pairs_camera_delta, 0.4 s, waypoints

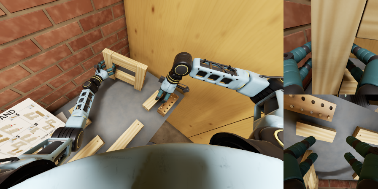R 115 3 552, -17 53 83, -41 73 -54, 55, tips 19 -36 131, 19 36 131, -19 36 131, -19 -36 131. L -228 -216 710, 39 -79 48, 92 35 -17, 56, tips 17 37 130, 19 -36 131, -19 -40 131, -19 33 131. Base. Camera 1450, 0 -51 -86

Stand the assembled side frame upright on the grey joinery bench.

R: position x=+0 y=+0 z=-1 grip=+1 thumb thumb_x=+0 thumb_y=+0 thumb_z=+0 index index_x=+0 index_y=+0 index_z=+0 middle middle_x=+0 middle_y=+0 middle_z=+1 ring ring_x=+0 ring_y=+0 ring_z=+0 | L: position x=+3 y=+6 z=+6 rotation rx=-1.0 ry=+2.8 rz=-1.6 grip=-15 thumb thumb_x=+1 thumb_y=-26 thumb_z=-6 index index_x=-1 index_y=+33 index_z=-10 middle middle_x=-1 middle_y=+40 middle_z=-12 ring ring_x=-1 ring_y=-34 ring_z=-12 | base forward=+0 left=+0 turn_left=+0.0
